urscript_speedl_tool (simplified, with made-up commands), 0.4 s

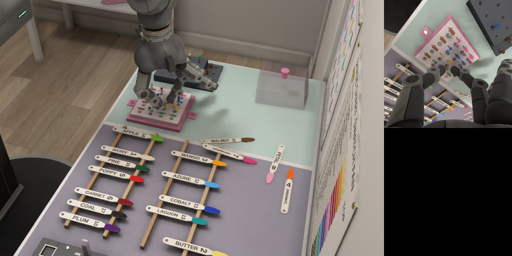R -49 683 842, 7 100 4, 88 -8 48, 11, tips 0 -18 176, 30 120 161, 0 16 178, -30 119 162. Base. Camera 739, 2 68 73, 100 -3 0

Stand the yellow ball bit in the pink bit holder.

speedl(in_tool([0.057, 0.060, -0.063, 0.00, 0.00, 0.00]), a=5)
rq_move(237)
set_thumb([0.000, 0.000, 0.000])
set_index([0.000, 0.000, 0.000])
set_middle([0.000, 0.000, 0.000])
set_ring([0.000, 0.002, -0.004])
set_base([0.000, 0.000, 0.000])
